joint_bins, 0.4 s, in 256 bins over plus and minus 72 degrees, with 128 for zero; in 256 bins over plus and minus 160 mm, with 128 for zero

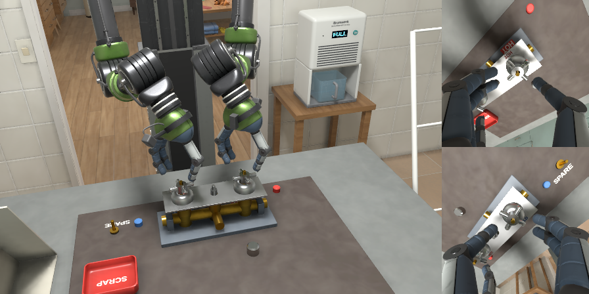R joints -12 15 103 21 -84 150, 574 -80 177, -1 -1 -100, -70 -72 2, 55, tips 0 -37 145, 12 35 146, -12 35 147. L joints -24 19 96 -36 -96 -123, 574 71 177, -1 -1 -100, 72 69 -1, 56, tips 0 37 146, 12 -36 146, -12 -36 146. Torso joints 790. Base. Camera 1346 -131 693, -84 17 -51, 22 98 -4

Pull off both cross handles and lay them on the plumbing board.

129 128 125 134 127 118 113 128 128 128 128 128 128 128 128 128 128 128 126 127 128 133 112 128 128 128 128 128 128 128 128 128 128 128 128 128
